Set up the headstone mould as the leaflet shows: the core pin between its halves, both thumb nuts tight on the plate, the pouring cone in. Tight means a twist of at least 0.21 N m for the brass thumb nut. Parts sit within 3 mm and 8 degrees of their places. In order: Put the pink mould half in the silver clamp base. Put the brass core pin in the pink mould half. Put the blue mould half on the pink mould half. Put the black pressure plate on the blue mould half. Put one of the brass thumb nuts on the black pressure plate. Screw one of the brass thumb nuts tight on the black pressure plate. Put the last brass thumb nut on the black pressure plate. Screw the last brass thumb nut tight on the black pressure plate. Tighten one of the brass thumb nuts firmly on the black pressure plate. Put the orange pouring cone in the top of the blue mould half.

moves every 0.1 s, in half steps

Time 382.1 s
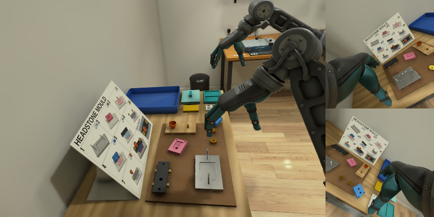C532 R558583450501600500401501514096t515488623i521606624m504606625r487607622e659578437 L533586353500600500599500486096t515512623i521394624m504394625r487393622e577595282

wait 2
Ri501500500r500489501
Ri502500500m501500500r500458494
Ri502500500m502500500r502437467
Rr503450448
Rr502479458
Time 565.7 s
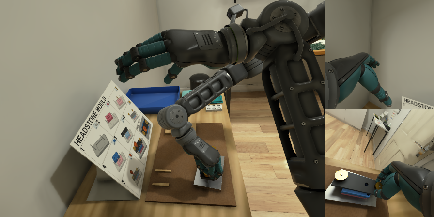C532 R519636360500600500583500445021t515529624i524564626m506566625r490540565e567569419 L487535337422557526560557556096t515512623i521394624m504394625r487393622e555584272

R499500502500508500500r500500497
R499500502500530500500r500500497
R500498500499552502500i498492497m500495498r500500497
R498498499499566502500t501510498r500500497
R497498500499574502500t501511497m500493497r500501497
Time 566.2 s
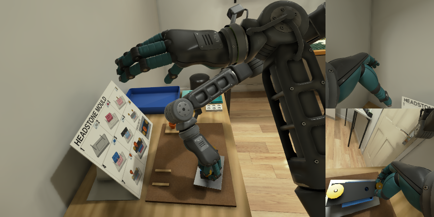C532 R519636360500600501555501417019t514530624i524562625m507566625r490540560e574572426 L487536337422557527561557556096t515512623i521394624m504394625r487393622e555584272

R496498499499578502500t502511497r500501497e552512549
R496498499499578502500r500501497
R496498499499578502500
R494498500499576502500
R494498500499572502500t503510497r500501499
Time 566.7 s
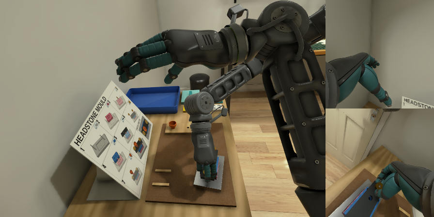C532 R520636360500600501495501400018t514531624i524562625m507566625r490542557e588575437 L487536337422557527561557556096t515512623i521394624m504394625r487393622e555584272

R494498500499560502500
R494496500499532502500
R495496503499510502500
Rt505511497i499494499m499493497r500501500
hold
Rt505512497m499492497
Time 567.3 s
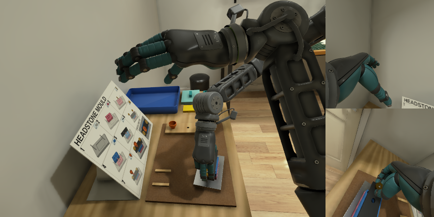C532 R520636360500600500469500405019t515530624i524562626m507567625r490543556e593576440 L487535337422557526560557556096t515512623i521394624m504394625r487393622e555584272

R495498503502510501500t505522492i497489496m499487495r500500501
R492500504502522501500t506533486i496483493m499482492
R493500502502546501500e531518497
R495500503502572501500t505533485i497482493m498482492r500500499e554540485
R500502503500590500500
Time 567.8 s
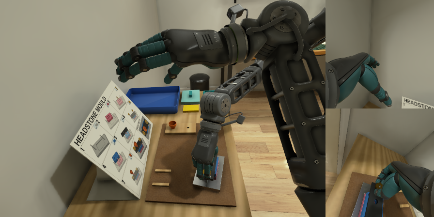C532 R519636360500600500447500415017t515531624i524561625m507566625r490543557e600580439 L487535337422557526560557556096t515512623i521394624m504394625r487393622e555584272

R500502503500598500500
R500504503502600501500
R500504503502600501500
R500502503502588501500
R499502504503570500500t511531486m501481491
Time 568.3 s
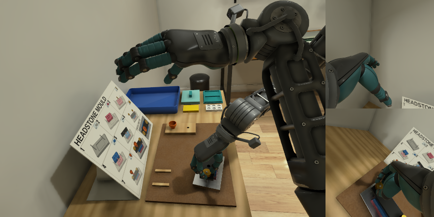C532 R519636359500600499400500493015t510533623i525560625m504566625r490543556e612595422 L487535336422557526561557556096t515512623i521394624m504394625r487393622e555584272

R500502506503552500500
R500502506503538500500
R502502507501528498500t513531486m501480491
R502502507501524498500
R503502505501520498500
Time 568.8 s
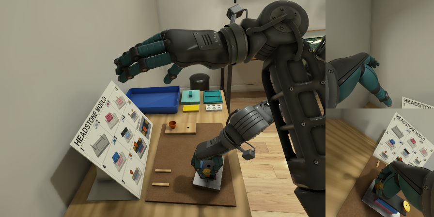C532 R519636359500600499403500525015t510533623i526560625m505566625r490543556e614599411 L487535336422557526560557556096t515512623i521394624m504394625r487393622e555584272

R503502505503516500500t515532485i495483493
R503504505501516498500
R503502505501516498500
R503502505501512498500
hold
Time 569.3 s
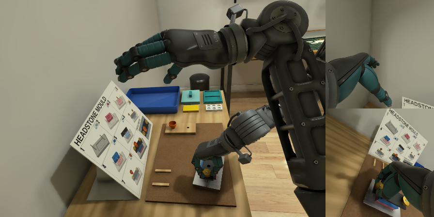C532 R519636359499600499408500539015t510533623i526560625m506567625r490543556e614600406 L487535337422557526560557556096t515512623i521394624m504394625r487393622e555584272

Rt516532485i494482493m499479490
hold
hold
R503504505503506497500
R505504507503512497500t516532485i496481492
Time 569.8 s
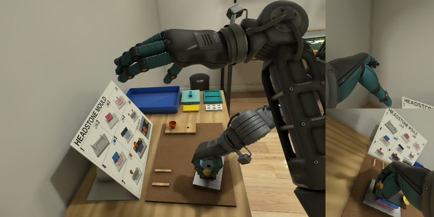C532 R519636359499600499408500540016t512533623i525561626m505566625r490543556e614600406 L487535337422557526560557556096t515512623i521394624m504394625r487393622e555584272

R505502507501512498500
hold
Ri494480491
hold
Rt514531486m500481491
Rt508516495i496491497m500490496
Rt500499500i500501500m499500500
Rt500498500i500503500m500502500
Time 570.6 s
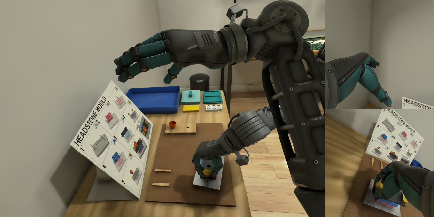C532 R519636359499600499411500545017t513532624i528561626m505567625r490543556e614601404 L487535337422557526560557556096t515512623i521394624m504394625r487393622e555584272

Rt500496500i500504500m500504500
Rt501488500i500512499m500512500r500499503
Rt502484500i498517499m500514500r500499505
Rt502488500i495515499m501507500r500499505
Ri496505500m501500500r500499505
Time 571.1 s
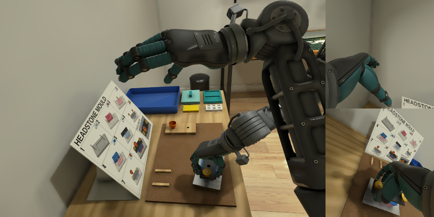C532 R520636360500600500411500546049t515516624i526580625m506580625r490542560e614601404 L487535337422557526560557556096t515512623i521394624m504394625r487393622e555584272

R498500499i498499500r500499505
Rt500500501i500497501r500499504
R500486500
R499466502r500499501
R492454522
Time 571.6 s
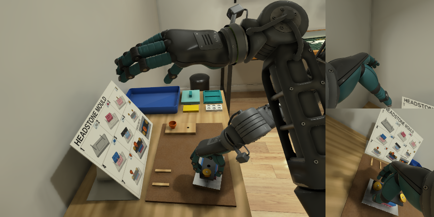C532 R519634360500600500411500545048t515515624i524579626m506578625r490541565e613601404 L487535337422557526560557556096t515512623i521394624m504394625r487393622e555584272

R482454553500498500500
R474466580500496500500
R470484595500496500500
R467496601500494500500e498480561
R466500602500494500500e498476561
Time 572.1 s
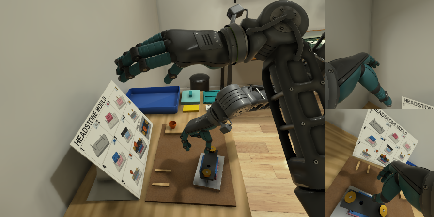C532 R513626380500600500409500542048t515515625i524578626m506578625r490540566e612597416 L487535337422557526560557556096t515512623i521394624m504394625r487393622e555584272

R465498604500494500500i499500500e498476556
R466498599500494500500e499476551
R467500601500494500500
R466498602500494500500
R466498602502494501500
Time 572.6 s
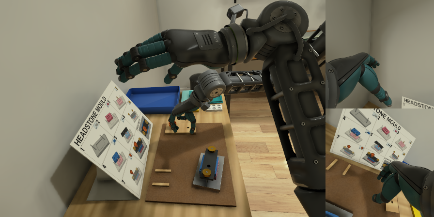C532 R504626405501600500407501538048t515515625i523578626m506578625r490540566e611591429 L487535337422557527560557556096t515512623i521394624m504394625r487393622e555584272

R466498602502494501500
R469500599500496500500
R468498594500496500500
R474504577
R481508560
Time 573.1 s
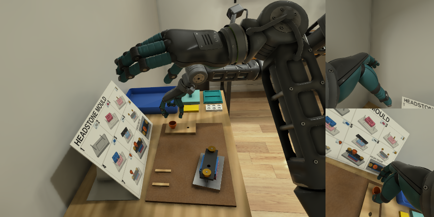C532 R495626433501600500406501533048t515515625i523578626m506578625r490540566e608584437 L487535337422557526560557556096t515512623i521394624m504394625r487393622e555584272

R489514538
R493520520
R498518509
hold
hold
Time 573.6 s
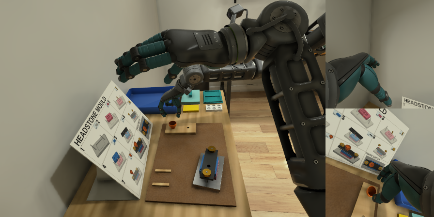C532 R493630438501600500406500533048t515515625i523578626m506578625r490540566e606584438 L487535337422557526560557556096t515512623i521394624m504394625r487393622e555584272

hold
hold
R501522498
R503542497
R504548495
R501540498
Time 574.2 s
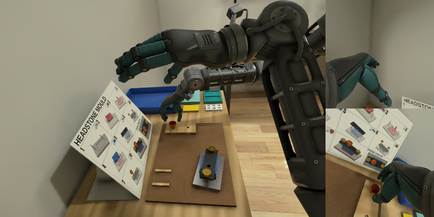C532 R494637437501600500406501533048t515515625i523578626m506578625r490540566e607585436 L487535337422557526560557556096t515512623i521394624m504394625r487393622e555584272

R499532502
R500524500
R500514497
hold
hold
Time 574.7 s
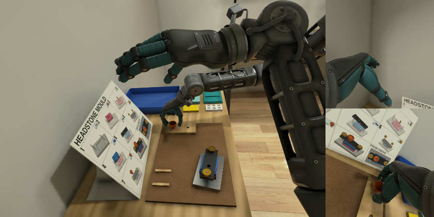C532 R494642437501600500406501533048t515515625i523578626m506578625r490540566e607586434 L487535337422557526560557556096t515512623i521394624m504394625r487393622e555584272

hold
Rt500505500i500494500m500495500
hold
Rt500505500i500494500m500495500
Rt500505500i500494500m500495500
Rt500505500i500494500m500495500
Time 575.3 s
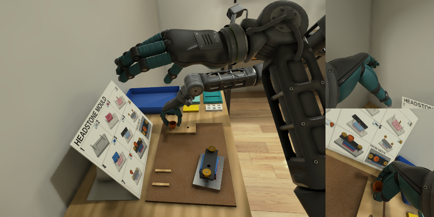C532 R493642437501600500406500533037t515520625i523572626m506572625r490540566e607586434 L487535337422557526560557556096t515512623i521394624m504394625r487393622e555584272

Rt500505500i500493500m500495500
Rt500500499i500498499m500495500
Rt500504499i500497499m500499500
Rt501510498i500495499m500498499r500500499
Rt501516497i499493498m500496498r500500497
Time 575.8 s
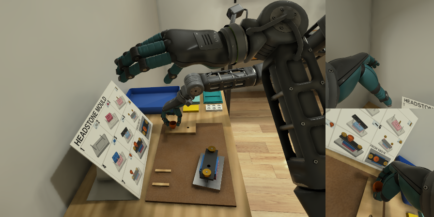C532 R493642437501600500406500533030t515523624i524568626m506568626r490540566e607586434 L487535337422557526560557556096t515512623i521394624m504394625r487393622e555584272

Rt501512497i499493498m500496498
Rt501511498r500500497
Rr500500497
Rm500496499
Rr500500497
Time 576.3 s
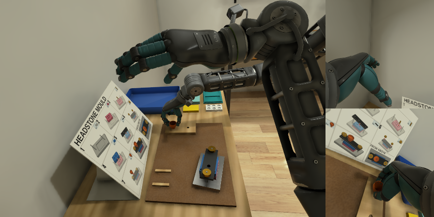C532 R493642437501600500406500533029t515524624i524567625m506568625r490540561e607586434 L487535337422557526560557556096t515512623i521394624m504394625r487393622e555584272

R500492500
R500480500r500501497
R500462503
R500444500e502484520
R504428493t502511498r500501499
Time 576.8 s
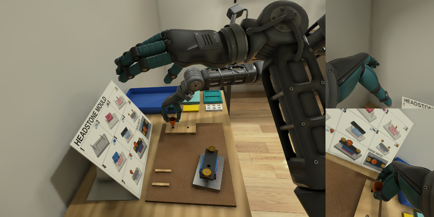C532 R494635437500600500406500533029t515524624i524567625m506568625r490541557e607584437 L487535337422557526560557556096t515512623i521394624m504394625r487393622e555584272

R508416478
R519428453
R531458426t501512498r500501499
R538486409t501513497i499492498m500495498
R538498402t502515496i499491498m500494498
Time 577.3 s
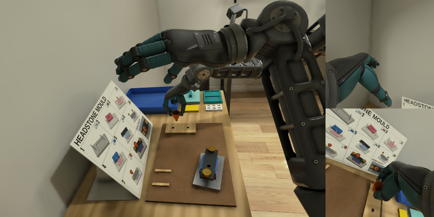C532 R500620423500600500406500533029t515524625i524567625m506568625r490543556e610585437 L487535337422557526560557556096t515512623i521394624m504394625r487393622e555584272

R538500402500498500500
R538502402
R540502403t501513497i499492498m499495498
R538502402t501511498m499496499
R538502402
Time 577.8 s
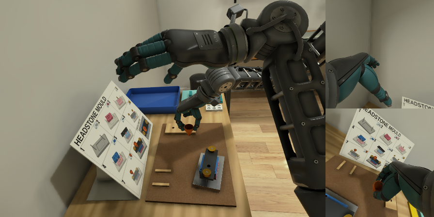C532 R510620397500600500405500532028t516524624i524568626m506568625r490543556e614591429 L487535337422557526560557556096t515512623i521394624m504394625r487393622e555584272

R538502402m500496499e500520463
R537502406
R537504413
R531510426
R522520446498500499500
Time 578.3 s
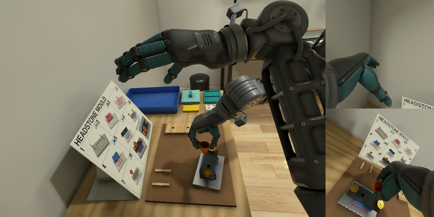C532 R519621375500600500405500532029t515524624i524567626m506568625r490543556e614597418 L487535337422557526560557556096t515512623i521394624m504394625r487393622e555584272

R511526468
R505526488
R501520498
hold
R500502500
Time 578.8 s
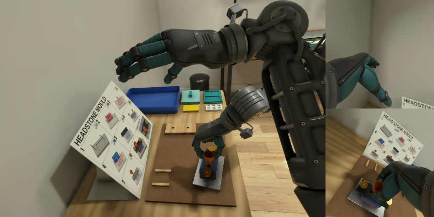C532 R522626369500600500405500533029t515524624i524567626m506568625r490543556e616598416 L487535337422557526560557556096t515512623i521394624m504394625r487393622e555584272

hold
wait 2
R500506497
R500510497
R501512498
R500510500
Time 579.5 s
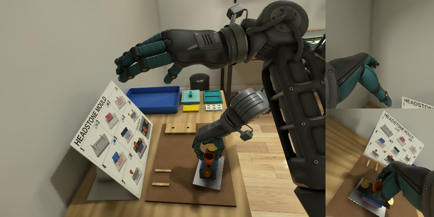C532 R522628369500600500405500532029t515524624i524567626m506568625r490543556e616598415 L487535337422557526560557556096t515512623i521394624m504394625r487393622e555584272

R499508502
R499506502
hold
R498502499
hold
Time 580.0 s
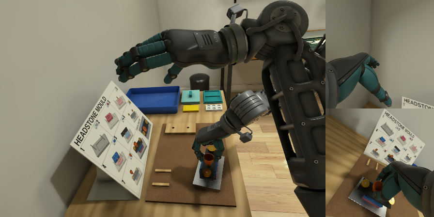C532 R522629369500600500405500533029t515524624i524567626m506568625r490543556e617598415 L487535337422557526560557556096t515512623i521394624m504394625r487393622e555584272

R500500497
R503500500
R503502500
R502506501
R499508502
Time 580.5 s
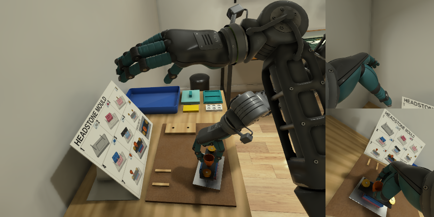C532 R522630369500600500405500532029t515524624i524567626m506568625r490543556e617598415 L487535337422557526560557556096t515512623i521394624m504394625r487393622e555584272

R499506502
hold
hold
R500506500
R500510500
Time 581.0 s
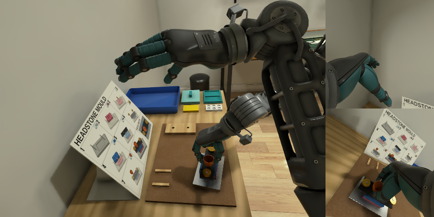C532 R521632369500600500405500533029t515524624i524567626m506568625r490543556e617598415 L487535337422557526560557556096t515512623i521394624m504394625r487393622e555584272

R500510500
R501510498
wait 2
R500500500
hold
Rt500508498i499494499m501497499
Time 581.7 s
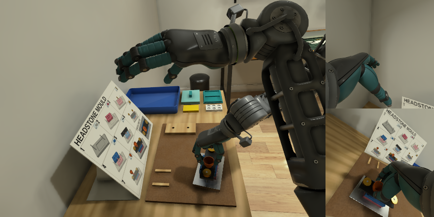C532 R522633369500600500405500532029t515524624i524567625m506568625r490543556e618598415 L487535337422557526560557556096t515512623i521394624m504394625r487393622e555584272

Rt500503500i499498500m500499500
Rt500499500i500501500m500501500
Rt500497500i500503500m499503500
Rt500495500i500505500m500505500
Rt500495500i500507500m500506500r500498504
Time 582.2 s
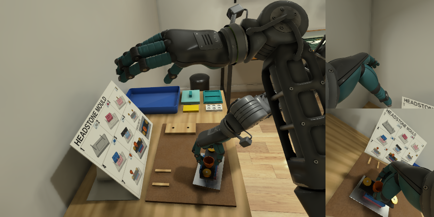C532 R522633369500600500405500532035t515520625i524571626m506571625r490543556e618598415 L487535337422557526560557556096t515512623i521394624m504394625r487393622e555584272

Rt500498500i500505500r500497506
Rr500498508
R500498500
R500486500r500500504
R500470500e488496505
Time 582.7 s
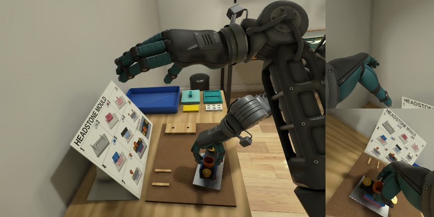C532 R522632369500600500405500533042t515518624i524576626m506575625r490540565e618598415 L487535337422557526560557556096t515512623i521394624m504394625r487393622e555584272

R501450498
R507434498
R519420493
R532414487
R538422485
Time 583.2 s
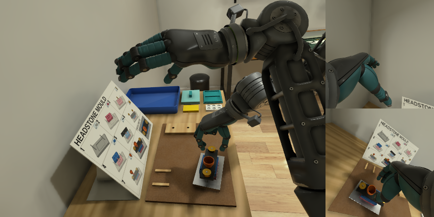C532 R524616368500600500405500533042t515518624i524576626m506575625r490540566e614598415 L487535337422557526560557556096t515512623i521394624m504394625r487393622e555584272

R541436485
R536452488
R526464491
R512480495
R504494498
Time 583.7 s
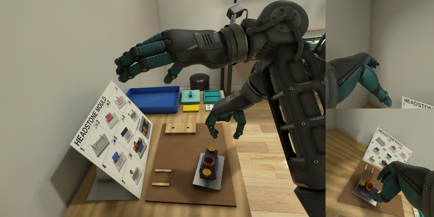C532 R533602365500600500405500533042t515518624i524576626m506575625r490540566e613598413 L487535337422557526560557556096t515512623i521394624m504394625r487393622e555584272

hold
hold
hold
hold
hold
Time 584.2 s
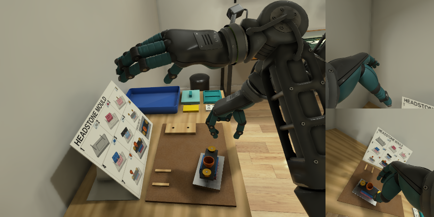C532 R533602365500600500405500533042t515518624i524576626m506575625r490540566e613598413 L487535337422557526560557556096t515512623i521394624m504394625r487393622e555584272

hold
hold
hold
hold
hold
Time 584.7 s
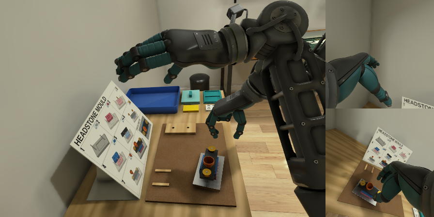C532 R533602365500600500405500533042t515518624i524576626m506575625r490540566e613598413 L487535337422557526560557556096t515512623i521394624m504394625r487393622e555584272

done
